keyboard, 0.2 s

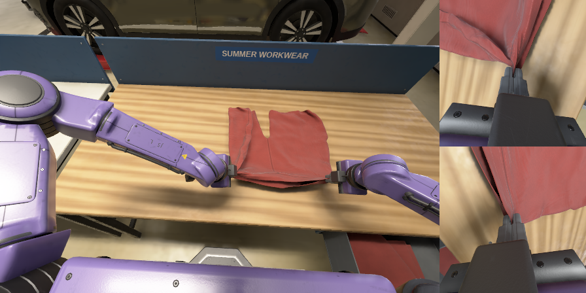R 382 554 261, 4 92 39, 6 -39 92, 4. L 36 555 281, 34 87 36, 1 38 -92, 4. Base. Head 3 54. Camera 1471, 0 81 58, 100 0 0

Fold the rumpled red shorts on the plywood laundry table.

R> a1 f14 s23 k3 x2 L> a1 f14 s24 k3 e1 z2
